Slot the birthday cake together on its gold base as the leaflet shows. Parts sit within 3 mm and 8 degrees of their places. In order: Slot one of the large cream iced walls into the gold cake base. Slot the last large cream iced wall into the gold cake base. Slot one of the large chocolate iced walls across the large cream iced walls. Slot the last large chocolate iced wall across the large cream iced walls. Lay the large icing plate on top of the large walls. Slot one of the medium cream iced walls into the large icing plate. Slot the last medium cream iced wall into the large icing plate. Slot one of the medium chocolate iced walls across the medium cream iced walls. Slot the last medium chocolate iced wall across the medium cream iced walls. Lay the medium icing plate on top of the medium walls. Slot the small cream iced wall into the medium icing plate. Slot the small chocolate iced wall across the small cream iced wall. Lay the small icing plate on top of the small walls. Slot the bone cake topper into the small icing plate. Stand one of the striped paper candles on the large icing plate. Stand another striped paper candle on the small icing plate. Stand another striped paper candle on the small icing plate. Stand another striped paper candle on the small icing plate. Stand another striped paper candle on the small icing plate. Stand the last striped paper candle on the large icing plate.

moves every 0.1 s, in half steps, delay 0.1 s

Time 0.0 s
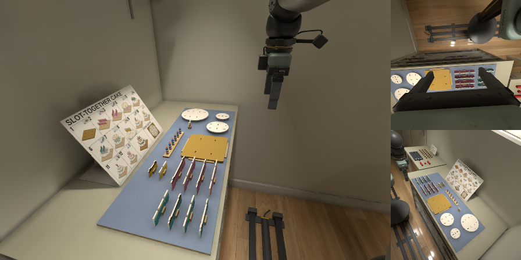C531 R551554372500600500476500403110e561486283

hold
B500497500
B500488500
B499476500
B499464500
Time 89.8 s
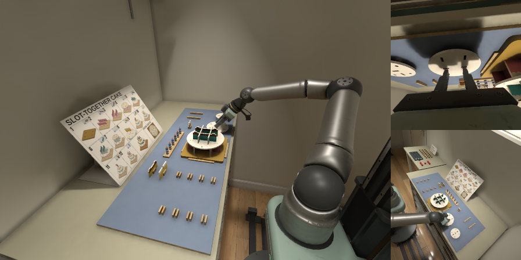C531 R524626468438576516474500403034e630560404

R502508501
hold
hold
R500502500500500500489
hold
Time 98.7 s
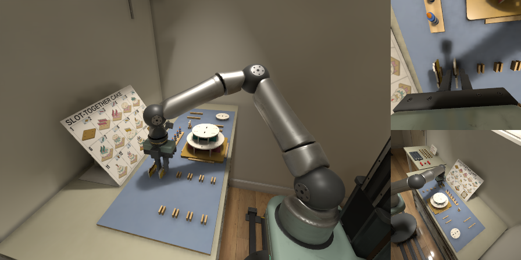C531 R463627382499600500597501474020e549546405

hold
R500500500500500500480
hold
hold
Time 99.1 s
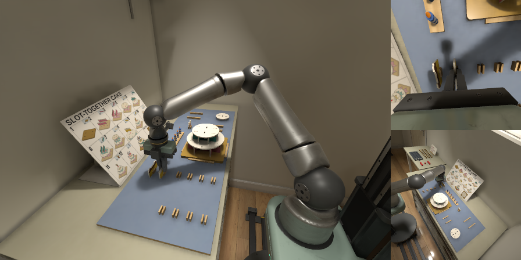C531 R463627382499600500597501474003e549546405

hold
R500496500
R500478500
R504456505
R523438520501500498500e532480498
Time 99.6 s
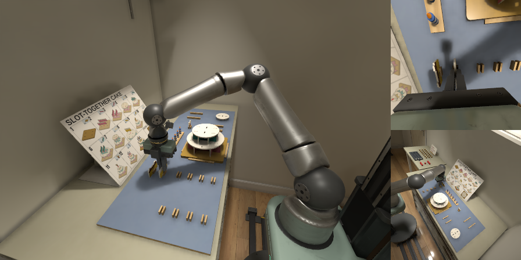C531 R463625382499600500597501474003e549545405

R542430539499500497500
R556436554498500496500
R564446561499500495500
R568450566499500495500
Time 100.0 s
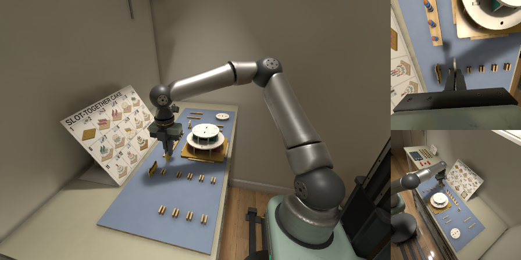C531 R473609392501600499597499474003e564539404

R568452566499500495500e563492503
R571458565500500493500e560498505
R573466569498500492500
R574476572497500493500
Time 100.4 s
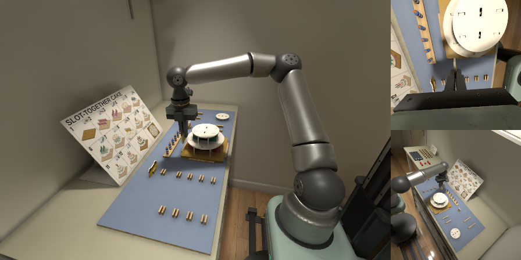C531 R489599407506600498596494474003e578538405

R574488572499500495500
R564502561500500496500
R550514546500500496500
R529522526
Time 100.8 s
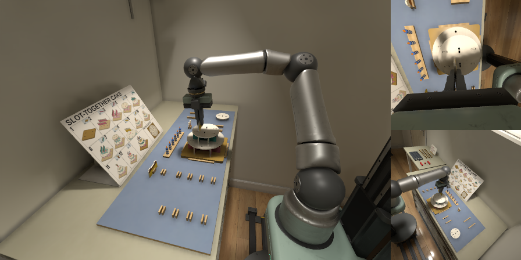C531 R504598421509600497596491474003e588539406

R510524511e507514511
hold
R498504499
R499500497
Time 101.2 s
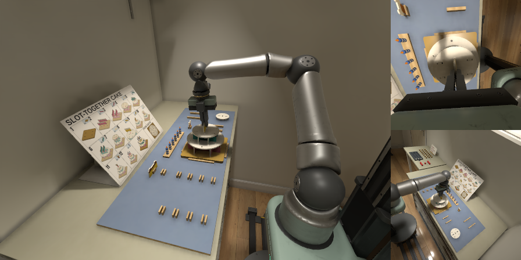C531 R507601424510599497596490474003e589541407

hold
hold
R502504501
R502508501
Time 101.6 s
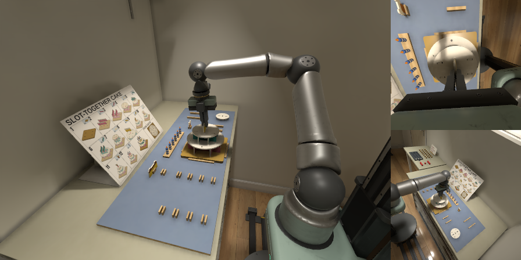C531 R507602423510599497596490474003e590541407

R499506502
hold
R496504502
R496506502
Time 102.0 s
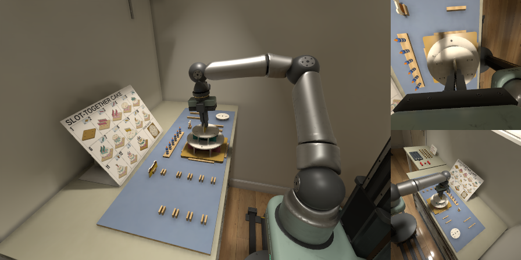C531 R507602424510599497596489474003e589541407

R500506500501500505500
R504504498503500511500
R504504498503500514500
R504506498503500511500
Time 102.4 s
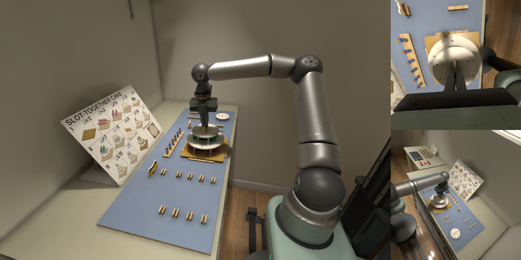C531 R507603424503600499596497474003e594541407

R501504498500500507500
hold
R501504498500500500500
hold
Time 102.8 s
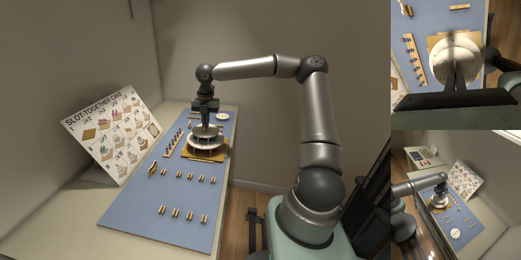C531 R507603423500600500596500474003e596541406

hold
hold
R498504499500500500510
hold
hold
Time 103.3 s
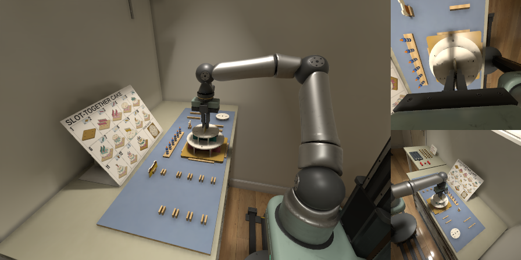C531 R507604423499600500596501474013e596541406

hold
R500496500
R502478501
R497460498498500499507
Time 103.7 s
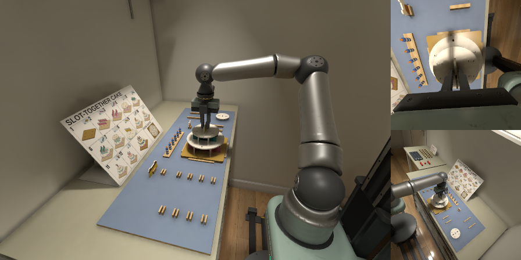C531 R507602423499600500596500474013e596541406

R476456481
R453466465
R435494450
R423522442e431500506
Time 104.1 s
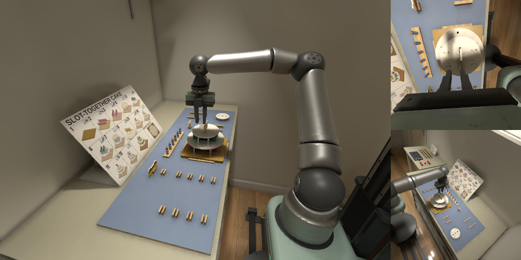C531 R498596416500600499596500474020e587537404

R419532440e427506510
R419534440e424508506
R420534439502498501500e420510501
R420534439e418512498
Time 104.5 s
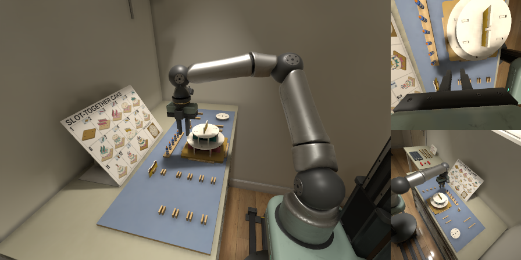C531 R480603403500600500597500474020e570539405

R420532439e417516495
R420534439e414520493
R420534439
R421534441
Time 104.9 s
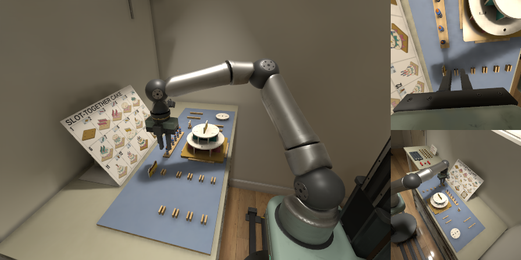C531 R462611389500600500597500475020e551543403

R435540452
R455544466
R476538481
R492528493
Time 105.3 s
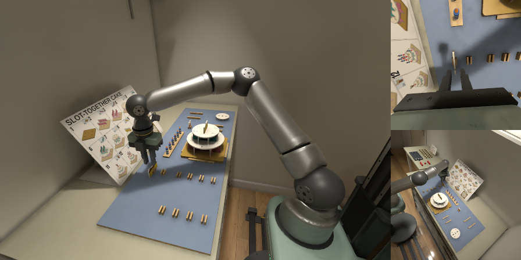C531 R451620381500600500597500474020e538548401

R500514500
R500504500
hold
hold
R502512501e499510509
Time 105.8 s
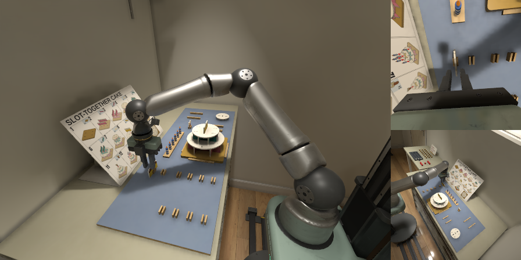C531 R451622381500600500597500475020e538548401

R502526501
R501528503
R502520501
R500512500
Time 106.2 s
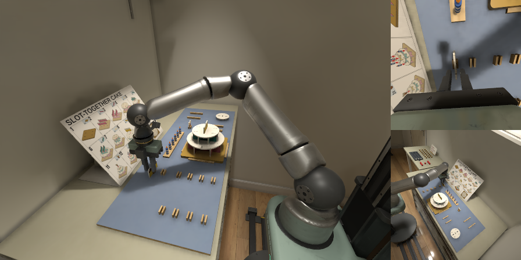C531 R451626381500600500597500475020e538551403

R500504500
hold
R500500500500502500480
hold
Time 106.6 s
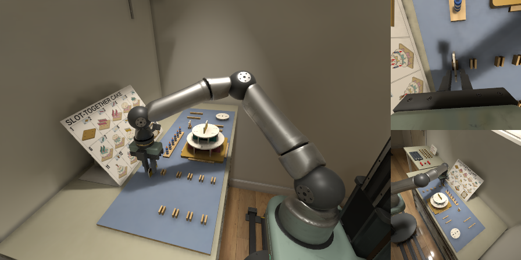C531 R451627381500600500597500474018e537551403

hold
hold
R500496500
R500476500
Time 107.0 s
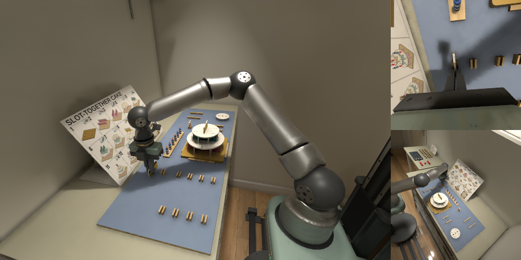C531 R451627381500600500596500474003e537551403

R503454502500502500500
R517442515500514500500
R532442528500526500500e541468497
R542452534500534500500e549470499
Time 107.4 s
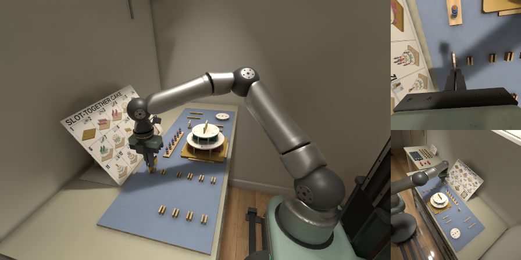C531 R454617383500600500594500467003e543545401

R544466535498538499500
R542470534498538499500
R541470536501538498500
R542470534501538498500
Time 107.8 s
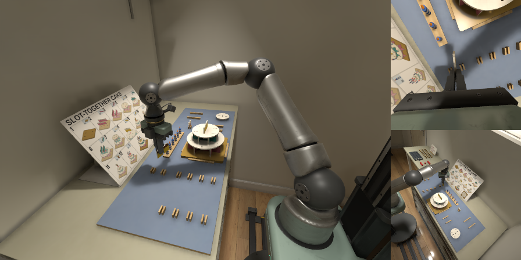C531 R463609391500600499581500441003e554538400

R542470534500536500500
R541470536500536500500e543476491
R541472536500538500500e539478489
R542472534500538500500e538478483
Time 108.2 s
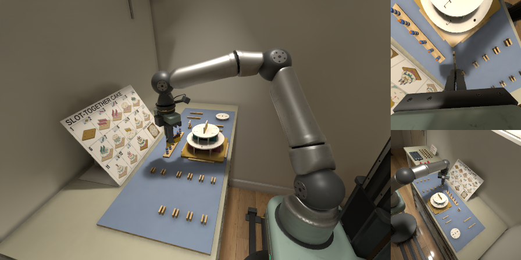C531 R473602399500600500560500420003e564532397

R542470534500538500500
R541470536499538497500
R544470535499538497500
R544472535500536500500
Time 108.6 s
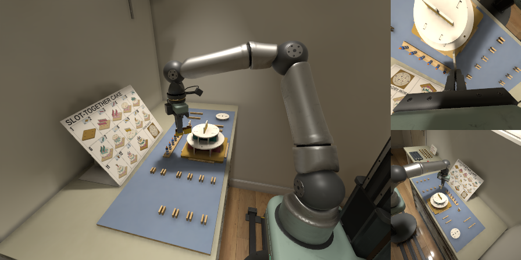C531 R482595407500600499534499406003e572527392

R543474537500536500500
R543480537500538500500
R543486537500538500500e527486481
R544490535500538500500e525490485
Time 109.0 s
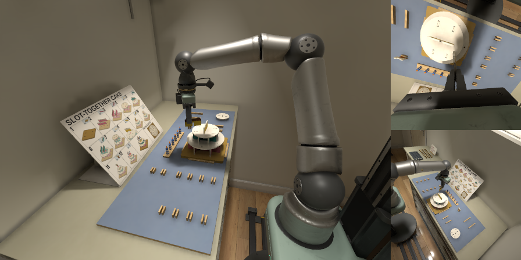C531 R491591414500600499509499400003e577524387

R542494534501536498500e521490484
R538502530501532498500
R531512526500526500500
R519520516500516500500
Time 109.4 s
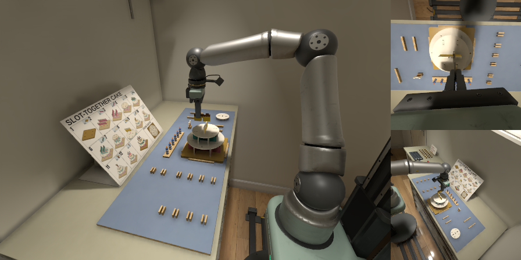C531 R500590422500600500482500402003e582521384

R506522506500506500500
R499516502
hold
R500500500500500500500
